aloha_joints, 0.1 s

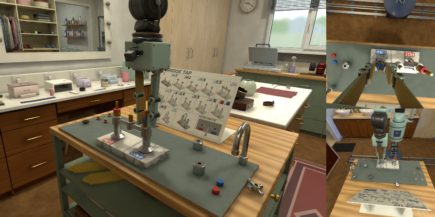R joints 17 44 98 0 38 168, 805 -236 1014, 0 0 -100, 8 100 0, 37. Torso joints 233. Camera 323 -681 1257, 75 59 -30, 63 -78 4
[0.293, 0.773, 1.705, -0.006, 0.665, 2.929, 0.21, 0.233]

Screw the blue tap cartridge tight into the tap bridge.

[0.293, 0.772, 1.707, -0.007, 0.663, 2.624, 0.21, 0.233]
